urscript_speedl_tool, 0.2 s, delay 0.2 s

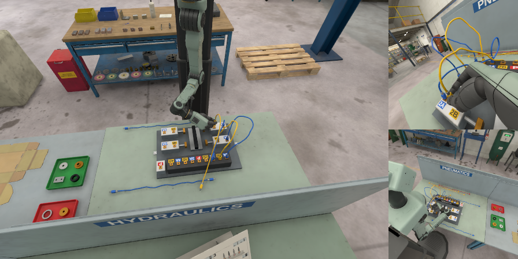R 121 903 777, 74 56 38, 46 0 -89, 0, tips 18 43 148, 22 68 150, 8 54 76, -14 52 67. Base. Camera 1033, -1 79 62, 100 1 0

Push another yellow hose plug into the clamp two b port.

speedl(in_tool([0.000, 0.000, 0.000, 0.00, 0.00, 0.00]), a=5)
rq_move(255)
set_thumb([-0.007, -0.051, 0.031])
set_index([-0.014, 0.049, 0.039])
set_middle([0.000, 0.000, -0.007])
set_ring([0.000, 0.007, -0.003])
set_base([0.000, 0.000, 0.00])
